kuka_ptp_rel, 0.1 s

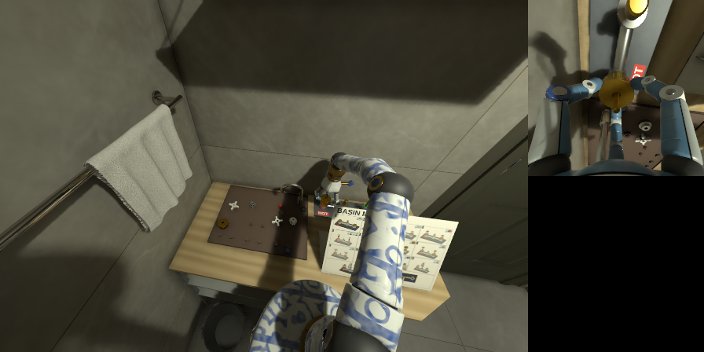R joints 19 64 29 66 -32 57 -147, 655 -43 85, 1 0 -100, -94 35 -1, 46, tips 0 -31 146, 27 16 146, -27 16 146. Torso joints 527. Base. Camera 21 165 834, 70 13 -71, 18 -98 0

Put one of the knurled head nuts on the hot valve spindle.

PTP_REL {A1 0.07, A2 -0.03, A3 -0.05, A4 0.33, A5 -0.05, A6 -0.29, A7 0.08}
GRIP(31.5)
